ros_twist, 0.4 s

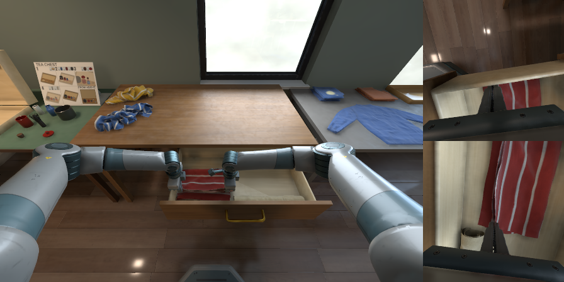R 547 -82 648, 4 0 -100, 100 0 4, 3. L 549 169 647, 4 0 -100, 100 0 4, 3. Base. Head 0 45. Camera 137 1 1432, 70 0 -71, 0 -100 0

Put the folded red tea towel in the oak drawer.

right_twist: {linear: {x: -0.003, y: 0.000, z: -0.004}, angular: {x: 0.00, y: 0.00, z: 0.00}}
right_gripper: {position: 0.000}
left_twist: {linear: {x: -0.001, y: 0.001, z: -0.006}, angular: {x: 0.00, y: 0.00, z: 0.00}}
left_gripper: {position: 0.000}
cmd_vel: {linear: {x: 0.000, y: 0.000}, angular: {z: 0.000}}
head: {pan: 0.00, tilt: 0.00}
